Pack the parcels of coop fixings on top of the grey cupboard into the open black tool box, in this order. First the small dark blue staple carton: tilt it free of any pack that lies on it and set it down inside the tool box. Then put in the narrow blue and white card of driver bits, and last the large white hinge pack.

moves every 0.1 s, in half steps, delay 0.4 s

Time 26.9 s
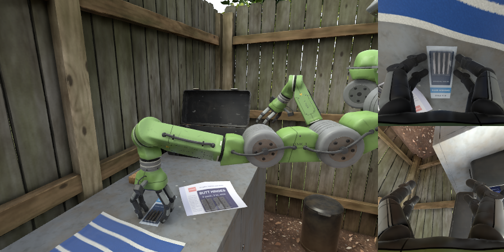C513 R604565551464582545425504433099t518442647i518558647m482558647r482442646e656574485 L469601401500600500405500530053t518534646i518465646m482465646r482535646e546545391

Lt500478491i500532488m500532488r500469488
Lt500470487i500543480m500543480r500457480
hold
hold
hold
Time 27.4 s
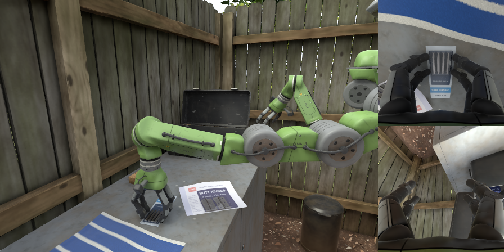C513 R604565551464582545425504433099t518442647i518558647m482558647r482442646e656574485 L469600401500600500405500530043t518528647i518469647m482470647r482530647e546545391

Lr500458480
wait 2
L504478499
L504452500
L510422513503494501500
L520412529504488500500
L536424552507478502500
L548446573510470503500
L553462584512464502500
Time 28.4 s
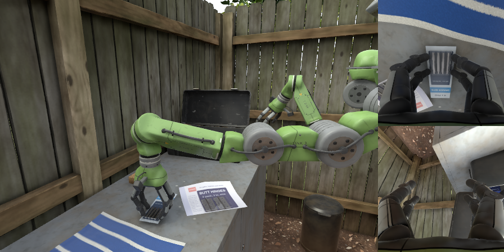C513 R603565550464582545425504433099t518442647i518558647m482558647r482442646e656574485 L469596401500600500404500530042t518527646i518469647m482470647r482530647e546543391

L551462585513464499500
L553464584513464499500
L553464584513464501500
L554466586513464501500
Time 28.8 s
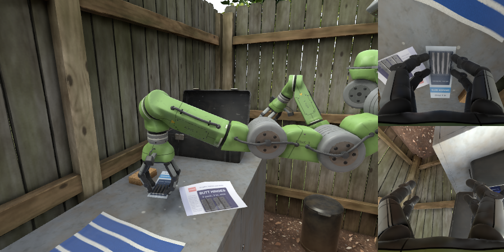C513 R604565550464582545425504433099t518442647i518558647m482558647r482442646e656574485 L476582411498600505401497515042t518527646i518469647m482469647r482530647e550541394

L554464586513464499500
L555466586513464499500
L553466584513464499500
L554470586513464499500
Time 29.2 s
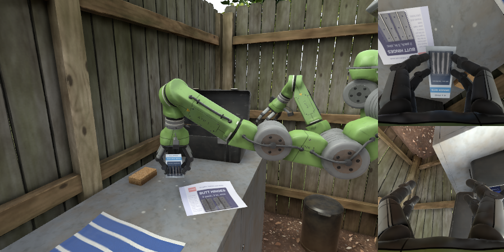C513 R604565551464582545425504433099t518442647i518558647m482558647r482442646e656574485 L486574429494599513401495489042t518527646i518469647m482469647r482530647e557545401

L554472586512464497500
L552476587511466496500
L552482589508466493500
L552486589507464491500
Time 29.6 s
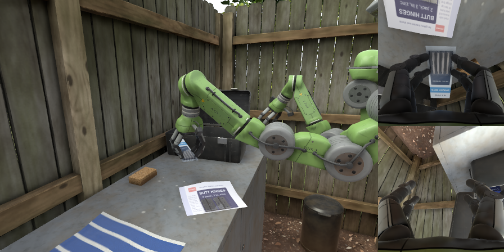C513 R604565551464582545425504433099t518442647i518558647m482558647r482442646e656574485 L495568445489598518406496466042t518527646i518469647m482469647r482530647e563547408

L551490590506464489500
L550494588506466487500
L550496588505466485500
L549498586505466485500
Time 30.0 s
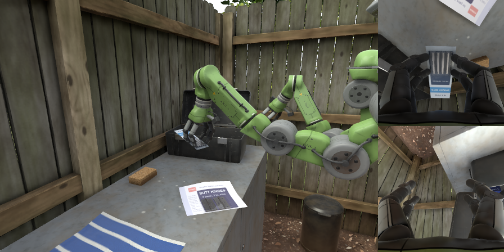C513 R604565551464582545425504433099t518442647i518558647m482558647r482442646e656574485 L506563464486596523418502442042t518527646i518469647m482469647r482530647e569547417

L549498586505466485500
L549498586505466485500
L550496588505466485500
L549498586505466485500
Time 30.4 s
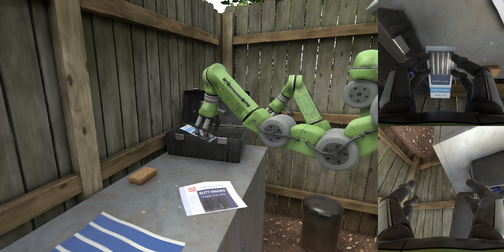C513 R604565551464582545425504433099t518442647i518558647m482558647r482442646e656574485 L518562486489597522439511421042t518527646i518469647m482469647r482530647e572545429

L548498584507466486500
L548498582507466486500
L544496579506468487500
L536496563504474490500
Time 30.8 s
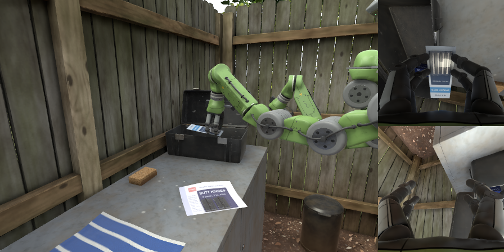C513 R604565551464582545425504433099t518442647i518558647m482558647r482442646e656574485 L528562505495597522462518409042t518527646i518469647m482469647r482530647e574542441

L526496544506482493500
L513496521505490496500
hold
hold
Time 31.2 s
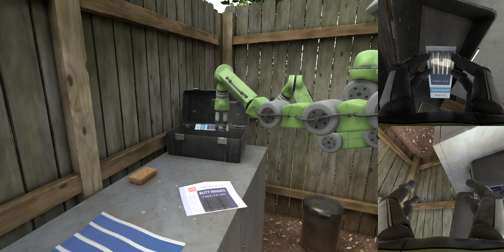C513 R604565551464582545425504433099t518442647i518558647m482558647r482442646e656574485 L537562521499597523485523404042t518527646i518469647m482469647r482530647e578534450

L500500496
L500502496
L501522497
L500544496
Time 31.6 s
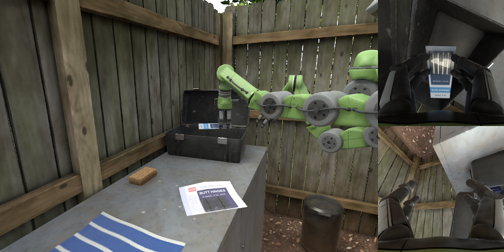C513 R604565551464582545425503433099t518442647i518558647m482558647r482442646e656574485 L542562529501597525497525403042t518527646i518469647m482469647r482530647e580528452

L502570495
L500584496
L500590496
L500586496
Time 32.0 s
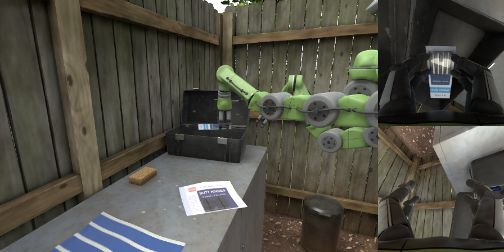C513 R604565551464582545425503433099t518442647i518558647m482558647r482442646e656574485 L542563529501597525497525403042t518527646i518469647m482469647r482530647e580530452

L502580495
L503570497
L501552497
L501534497
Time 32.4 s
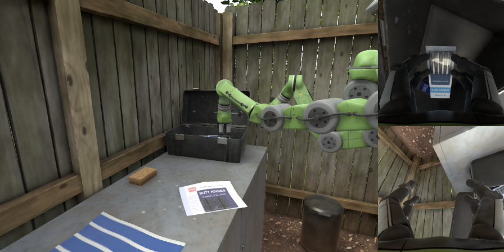C513 R604565551464582544425503433099t518442647i518558647m482558647r482442646e656574485 L542580529501597525497525403042t518527646i518469647m482469647r482530647e580541450

L500516496
Lm500543480
Lt500480493i500533487m500533487r500468488
Lt500496499i500513497m500512497r500489497
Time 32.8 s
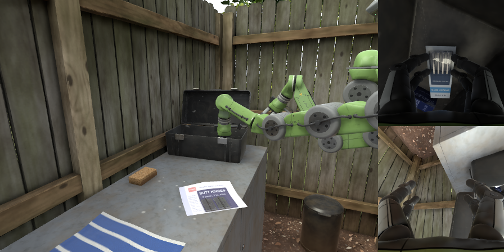C513 R604565551464582545425503433099t518442647i518558647m482558647r482442646e656574485 L542596529501597525497525403042t518527646i518469647m482469647r482530647e582548449

Lt500508501i500497500m500497500r500504500
Lt500510501i500495500m500494500r500507500
Lt500509500i500493499m500493499r500508500
Lt500508500i500496500m500495500r500505500
Lt500506500m500499500r500502500
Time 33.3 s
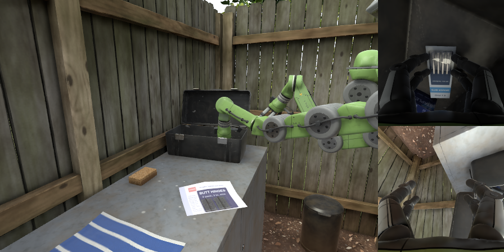C513 R604565551464582545425503433099t518442647i518558647m482558647r482442646e656574485 L542598529501597525497525403042t518527646i518469647m482469647r482530647e582549448

hold
hold
hold
hold
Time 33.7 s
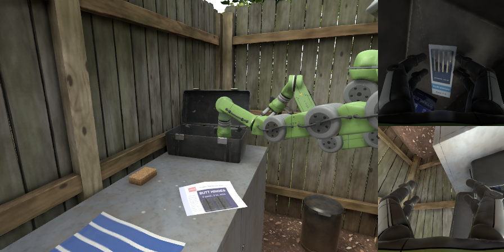C513 R604565551464582545425503433099t518442647i518558647m482558647r482442646e656574485 L542597529501597525497525403056t518536646i518464646m482464646r482536646e582548448

R501494497 L503498497
R501482497e498484501 L503486497t500502501e500484500
R501466497e498468501 L501468497e500466500
R501450497e497454503 L500448496t500498500e498454501
R502446495e497450503 L502444495t500497500e498454501
R500450496e497456503 L502452495e498456501
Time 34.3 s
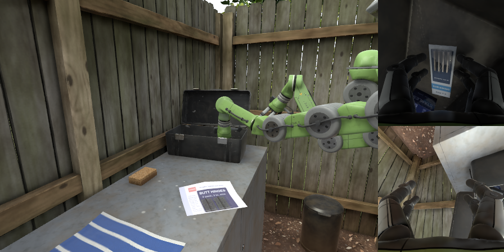C513 R604565551464582544425503433099t518442647i518558647m482558647r482442646e656574485 L542597529501597525497525403059t518538646i518464647m482464647r482536646e582548448

R501458497e498462501 L501460497e498456501
R501464497e498464501 L501462497e498458501
R501464497e498466501 L501462497e500460500
R501470497e500470500 L503468497e500462500
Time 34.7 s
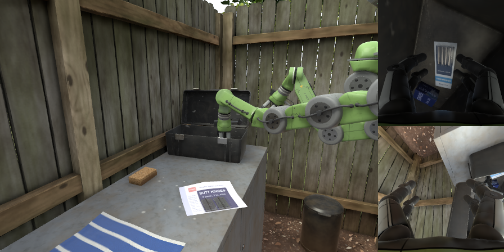C513 R604555551464582545425503433099t518442647i518558647m482558647r482442646e656565485 L542587529501597525497525403058t518537647i518464647m482464647r482536646e582541448

R501482497e502482499 Le500474500
L502496495
hold
hold
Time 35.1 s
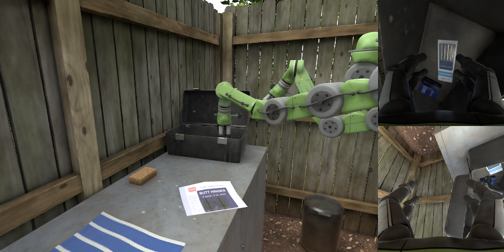C513 R604547551464582545425504433099t518442647i518558647m482558647r482442646e656557485 L542580529501597525497525403057t518536647i518464647m482464647r482536646e582533449

hold
L501472497
L502446495t500503500i500498500m500497500r500502500
L501418487501504502500t500508500i500492500m500492500r500508500
